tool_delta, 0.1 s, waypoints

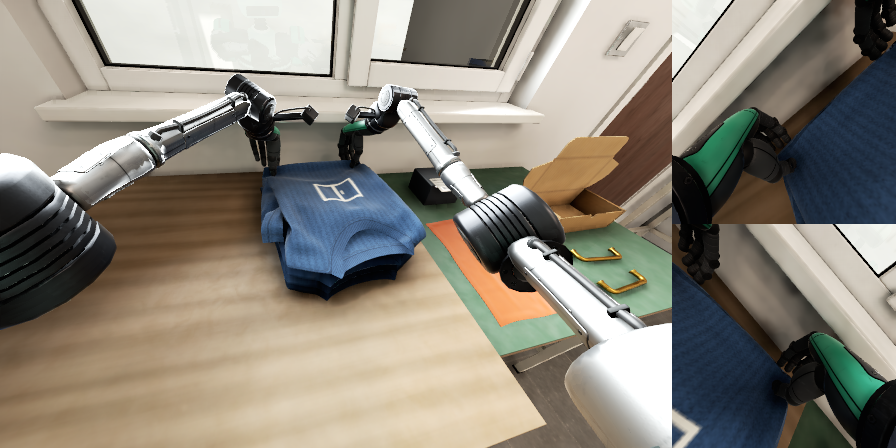R 61 299 613, -4 100 5, -55 -7 83, 22, tips 15 28 124, 21 65 125, 4 65 126, -12 65 122, -27 66 109. L -140 298 541, -3 100 6, 14 7 -99, 24, tips 15 -26 124, 21 -65 125, 4 -65 125, -12 -64 122, -27 -66 109. Base. Head -16 26. Camera 1162, 5 67 74, 100 -8 0

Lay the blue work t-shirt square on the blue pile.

R497505500497500500521t498484500i500505500m500506500r500507500l500507500 L499494498501500500515t499509500i500495500m500495500r500494500l500493500 B499500500 E502502
